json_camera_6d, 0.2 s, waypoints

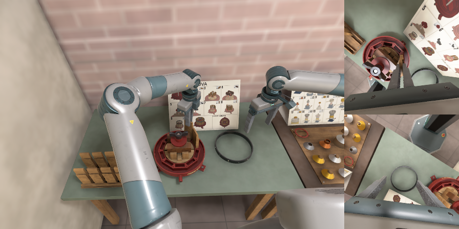R 390 51 873, 5 70 71, -93 30 -23, 108. L 83 40 957, 4 70 71, 58 -60 56, 9. Base. Camera 925, -5 -70 -71
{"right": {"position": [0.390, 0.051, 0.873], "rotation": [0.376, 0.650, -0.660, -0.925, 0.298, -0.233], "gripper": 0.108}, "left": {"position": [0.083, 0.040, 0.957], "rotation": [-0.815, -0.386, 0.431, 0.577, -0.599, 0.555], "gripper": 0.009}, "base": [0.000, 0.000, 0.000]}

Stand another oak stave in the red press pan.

{"right": {"position": [0.390, 0.051, 0.873], "rotation": [0.376, 0.650, -0.660, -0.925, 0.299, -0.233], "gripper": 0.108}, "left": {"position": [0.084, 0.045, 0.962], "rotation": [-0.816, -0.386, 0.431, 0.577, -0.599, 0.555], "gripper": 0.000}, "base": [0.000, 0.000, 0.000]}
